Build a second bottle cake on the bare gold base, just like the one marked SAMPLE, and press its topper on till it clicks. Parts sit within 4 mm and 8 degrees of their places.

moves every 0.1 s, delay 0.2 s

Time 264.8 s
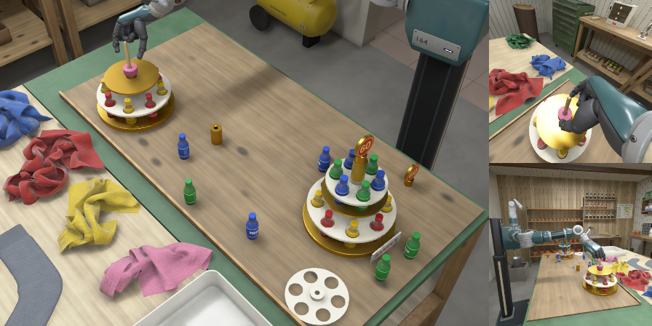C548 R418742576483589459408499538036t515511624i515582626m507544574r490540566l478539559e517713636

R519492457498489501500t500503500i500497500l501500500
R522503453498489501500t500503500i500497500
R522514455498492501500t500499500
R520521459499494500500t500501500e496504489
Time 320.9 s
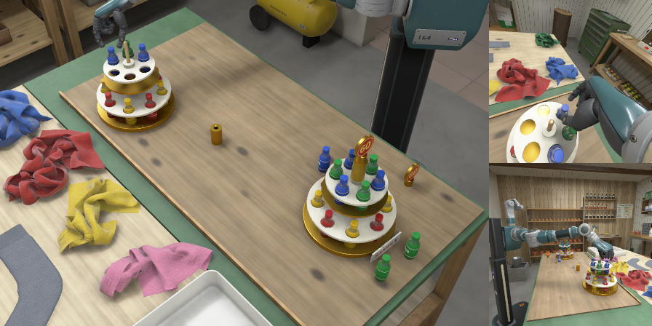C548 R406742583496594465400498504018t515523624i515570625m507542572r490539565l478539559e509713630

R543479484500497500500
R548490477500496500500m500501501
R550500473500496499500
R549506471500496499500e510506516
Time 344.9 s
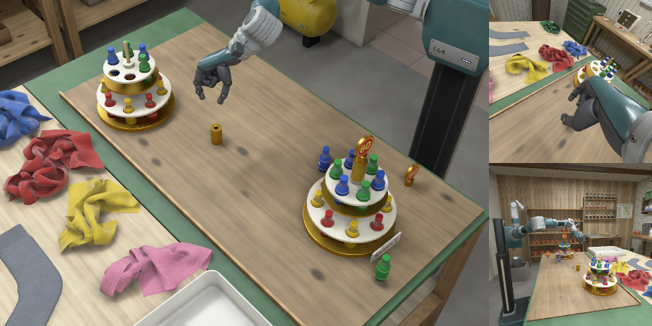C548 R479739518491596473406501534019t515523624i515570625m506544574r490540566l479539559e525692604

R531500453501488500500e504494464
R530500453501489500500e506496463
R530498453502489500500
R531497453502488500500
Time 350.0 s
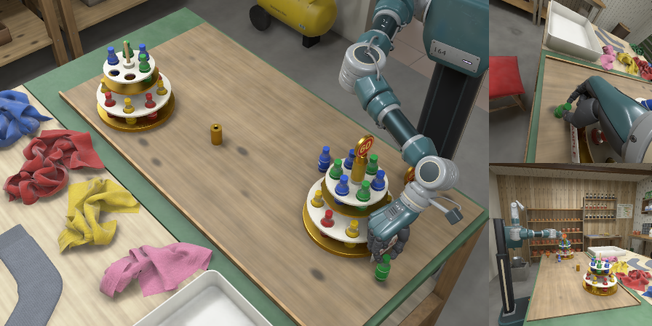C548 R576776430506598483404501471007t515531624i515562626m506544574r490540566l479539559e568719523

R502494502m500500497r500500497
R503487503t500507498i501493498m500500497r500500497l500500497
R502474505500501501500m500500497r500500497
R499464507500502501500m500500497r500500497l501501498
R489456508500503500500m500500497r500500497l501501498e492481504
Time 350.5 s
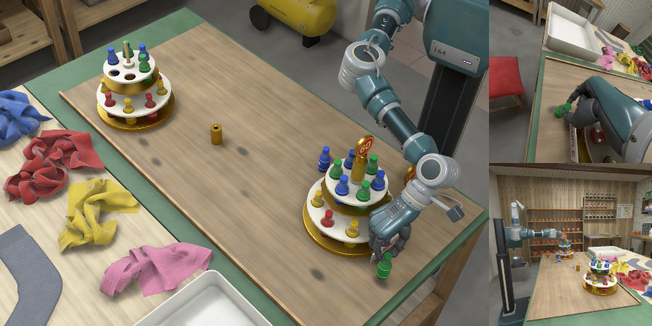C548 R576773430505598483404500471006t516532624i516561625m507544571r490540563l479539557e567716523

R479454510500503500500
R469457512500504500500m500500497r500501498l500501498
R462462514500504500500
R458469517500504500500
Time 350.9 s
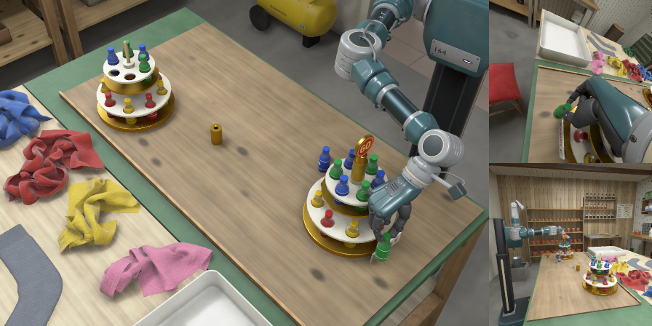C548 R572757433504598483403500474006t515532624i516561625m507544568r490540560l479540554e563709526

R456475521500504500500r500501499
R457482527500504500500
R459487533500505500500
R464493539501505500500
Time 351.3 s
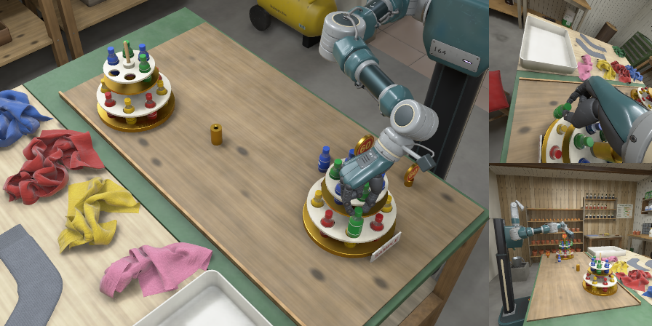C548 R552743441503598483402500481006t515532624i516561625m507544566r490541559l479541553e550701536

R468497544501505500500
R474500548500504500500
R478501551500504501500e472505542
R482501552501504501500e475507544
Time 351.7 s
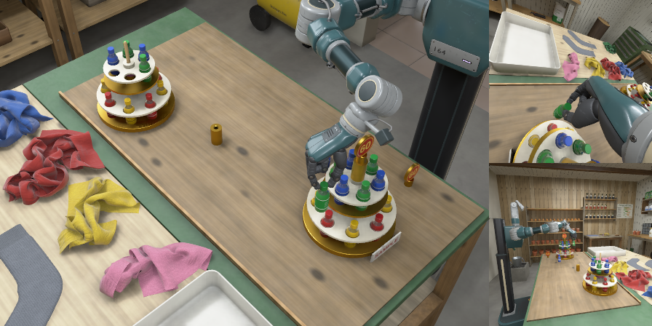C548 R538741455503598483401500487006t515532624i516561625m507544566r490542558l479541553e540700547

R485500553501504500500e479504544
R488497553501504500500
R490494554500504500500
R491490554500504500500
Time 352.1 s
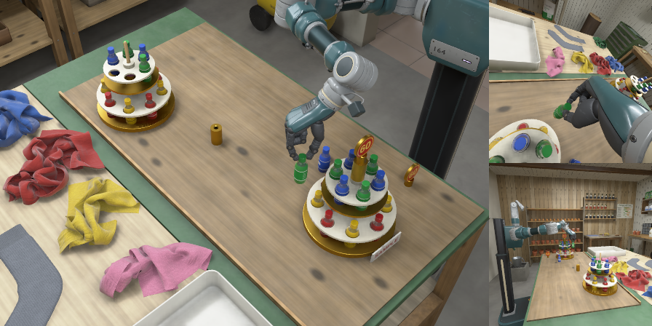C548 R528741479501598482400500493006t515532624i516561625m507544566r490542558l479541553e527702571

R492488554501503500500
R494486553t502506499
R495485552
R496486552
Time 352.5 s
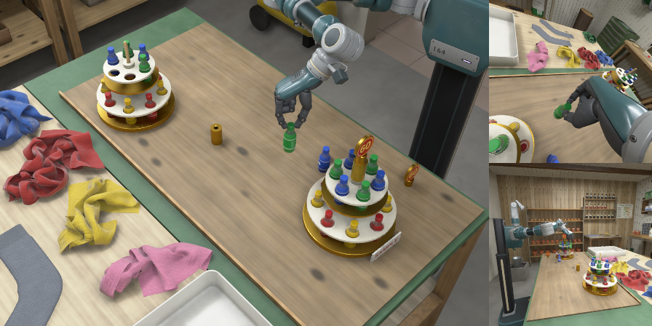C548 R523737502500598482400499498006t515532624i516561625m507544566r490542558l479541553e523702592

R496490550
R497498541
R499507530
R501511516t499507498
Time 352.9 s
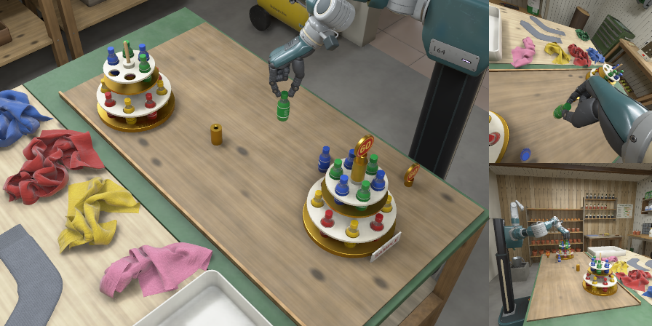C548 R521733521500598482400499498006t517532624i516560625m507544566r490542558l479541553e523703607

R501510506
R502506501
hold
hold
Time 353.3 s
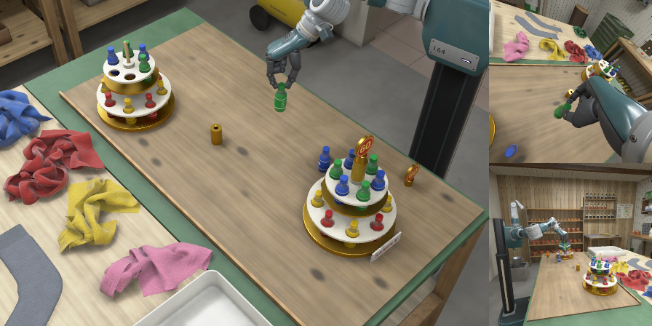C548 R520737530500599483400499498006t516532624i516561625m507544566r490542558l479541553e524706616

hold
hold
hold
R501499499
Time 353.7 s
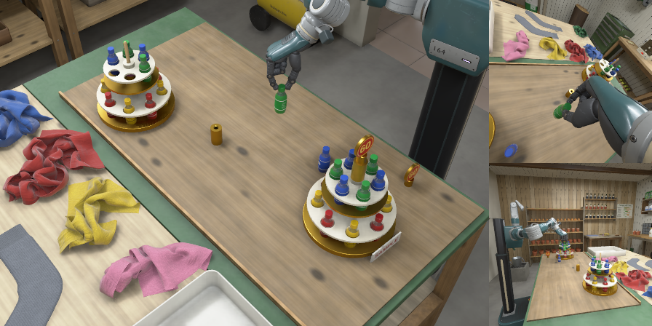C548 R520737530500599483400500498006t516532624i516561625m507544566r490542558l479541553e524706616

hold
hold
R502499500
hold
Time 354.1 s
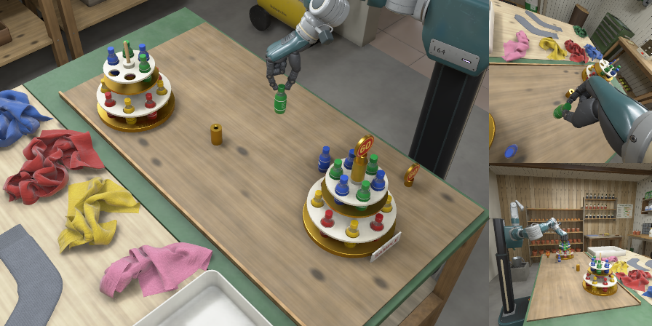C548 R520737529500599483400500498006t516532624i516561625m507544566r490542558l479541553e524706616

B500499500
B499495500
B497486500
B495475500
B494466499
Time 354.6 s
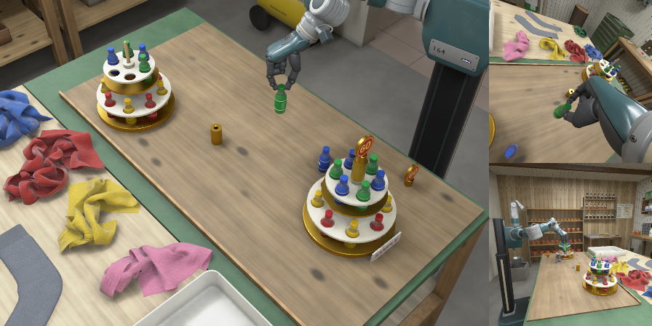C548 R520737530500599483400499498006t516532624i516561625m507544566r490542558l479541553e524706617

B493459499
B492454499
B491452500
B491453500
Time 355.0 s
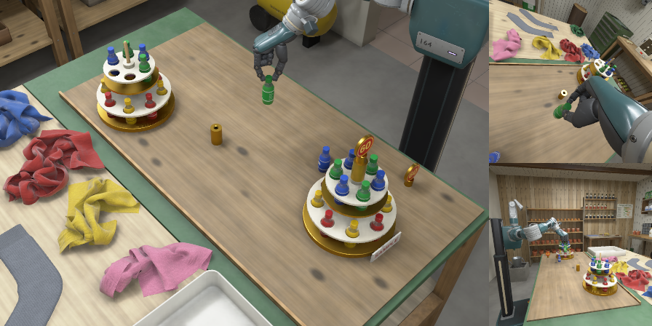C548 R509737542500599483400500498006t516532624i516561625m507544566r490542558l479541553e512706631

B492457499
B493462499
B494469499
B496478500
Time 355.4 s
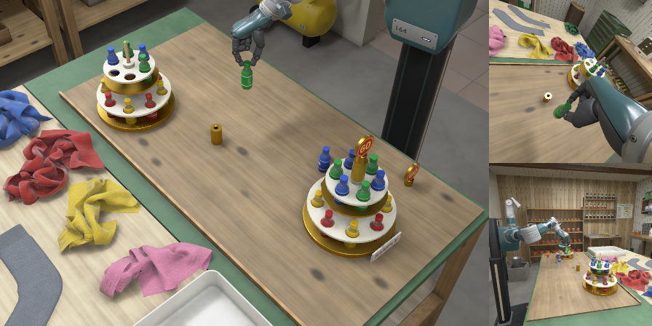C548 R496737557500599483400500499006t516532624i516561625m507544566r490542558l479541553e499706645

B498488500
hold
hold
hold
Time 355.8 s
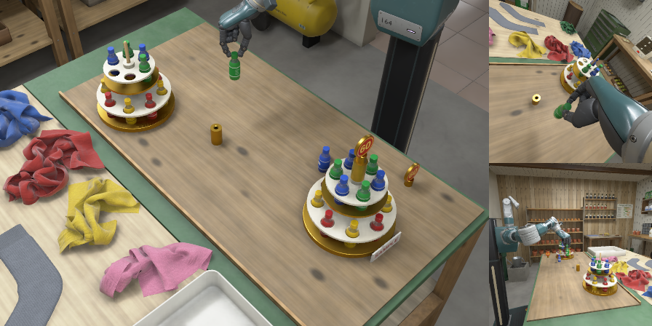C548 R491737563500599483400500499006t516532624i516561625m507544566r490542558l479541553e495705649

hold
hold
hold
hold
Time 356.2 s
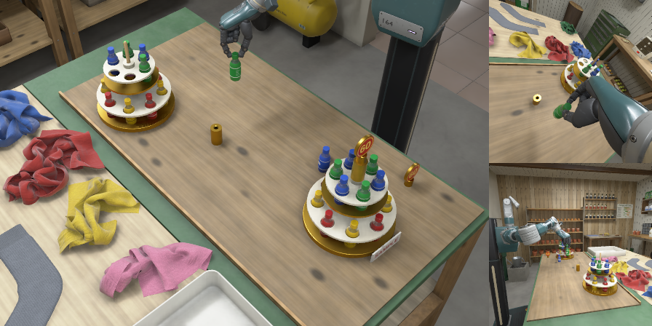C548 R491737562500599483400499499006t516532624i516561625m507544566r490542558l479541553e495706649

hold
R497497500
R490494500
R477492500
R465493501500501500500
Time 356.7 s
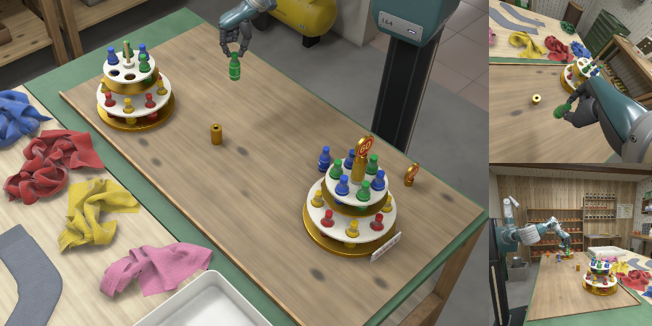C548 R490736562500599483400500498006t516532624i516561625m507544566r490542558l479541553e495706650

R455494503500502500500
R449495504500503501500
R447497503500503501500
R446498501499503501500
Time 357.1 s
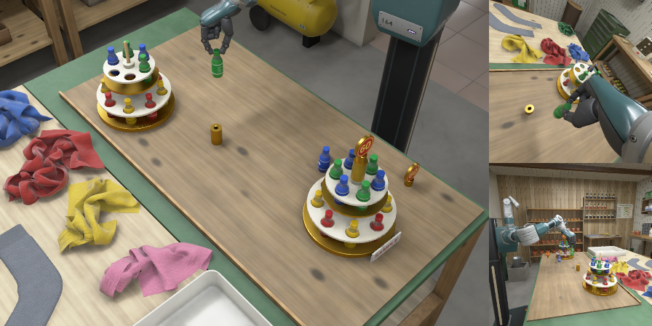C548 R476734563500599483400500500006t516532624i516561625m507544566r490542558l479541553e495706651

R447498498499503501500
R447498496500503501500
R447495495500504501500
R448492497499504501500
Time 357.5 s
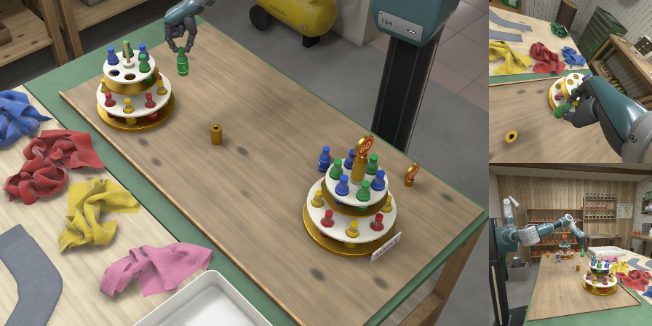C548 R450733563499599483400500505006t516532624i516561625m507544566r490542558l479541553e494707647

R449489503499504501500e498493479
R449488510500503501500e499491479
R451491515500503501500
R454497516499503501500
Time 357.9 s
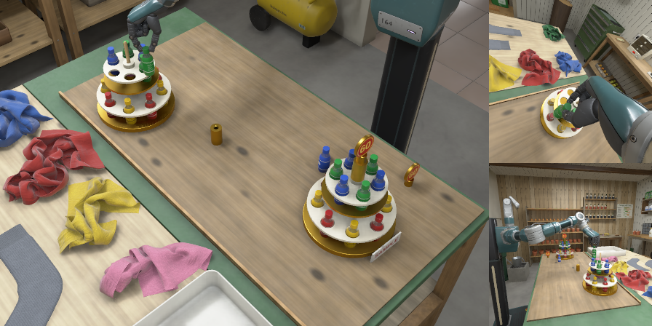C548 R428731562499599483400501510006t516532624i516561625m507544566r490542558l479541553e493704638

R464507513
R476514509500501501500
R489515504
R497510502
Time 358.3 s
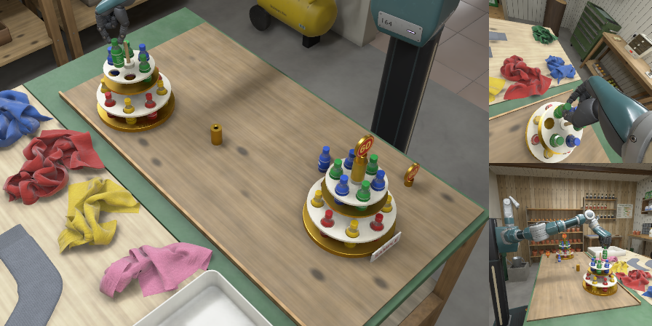C548 R411730568499598482401501513006t516532624i516561625m507544566r490542558l479541553e493703632

R501505501
hold
hold
hold
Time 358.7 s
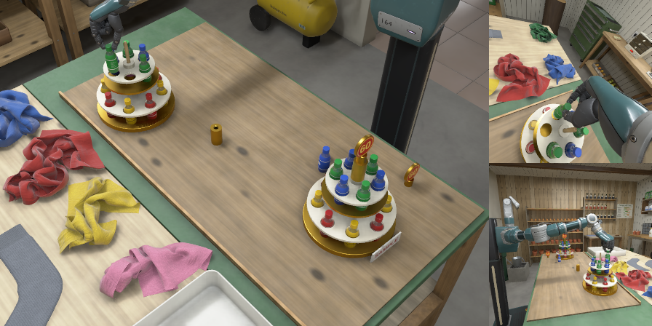C548 R407736569498599483401500513006t516532624i516561625m507544566r490542558l479541553e493705631

hold
R503499500
hold
hold
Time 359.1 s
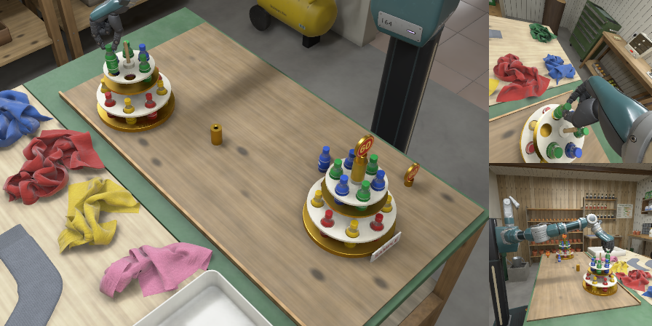C548 R407736569498599483401500513006t516532624i516561625m507544566r490542558l479541553e493705631

hold
hold
hold
hold
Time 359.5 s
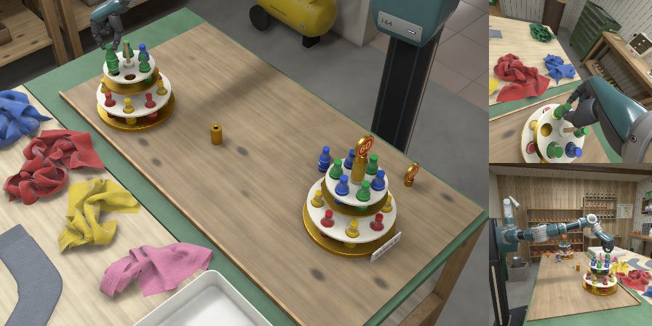C548 R407736569498599483401500513006t516532624i516561625m507544566r490542558l479541553e493705631

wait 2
R502499501
R502500501
R502501501
R502503501
R502503501
R502504500
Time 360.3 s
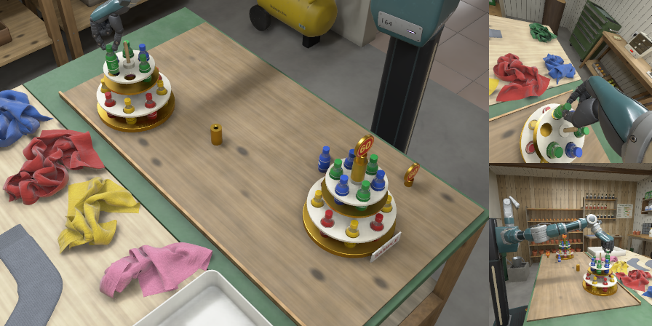C548 R407737569498598483401500513006t516532624i516561625m507544566r490542558l479541553e493705632

R502504500
R502504500
R502504501
R502504500
